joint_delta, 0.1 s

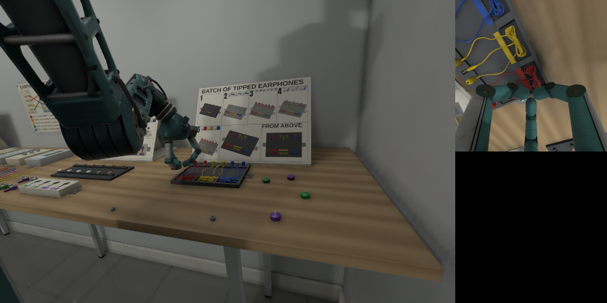R joints -86 22 87 -41 -101 -106, 176 423 40, 0 1 -100, -100 -2 0, 9, tips 0 -12 137, 11 6 136, -11 7 137. Torso joints 685. Base. Camera 195 -172 255, 20 93 -30, 97 -24 -10

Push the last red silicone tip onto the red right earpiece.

R494527460497480536501t500500500i500500500m500500500 B500500500
